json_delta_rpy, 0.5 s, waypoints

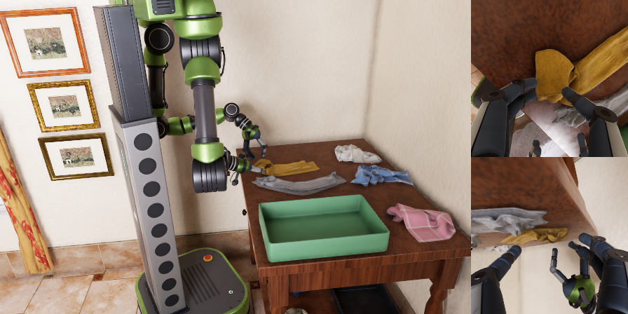R 326 -63 823, 70 45 -56, -55 84 0, 90, tips 0 -54 145, 12 53 147, -12 53 147. L 419 46 821, 14 -21 -97, 53 -81 26, 38, tips 0 28 146, 12 -27 147, -12 -27 147. Base. Camera -327 -1252 1542, 39 81 -43, 89 -46 -5

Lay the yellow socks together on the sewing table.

{"right": {"position": {"x": 0.4, "y": -0.1, "z": -0.2}, "thumb": {"thumb_x": 0.0, "thumb_y": -0.3, "thumb_z": 0.0}, "index": {"index_x": 0.0, "index_y": 0.4, "index_z": 0.0}, "middle": {"middle_x": 0.0, "middle_y": 0.3, "middle_z": -0.2}}, "left": {"position": {"x": 1.7, "y": 9.7, "z": -22.1}, "rotation": {"roll": -2.8, "pitch": -2.1, "yaw": 0.0}, "grip": 0.15, "thumb": {"thumb_x": 0.0, "thumb_y": -13.9, "thumb_z": -4.0}, "index": {"index_x": 0.0, "index_y": 10.7, "index_z": -3.0}, "middle": {"middle_x": 0.0, "middle_y": 11.8, "middle_z": -3.0}}}
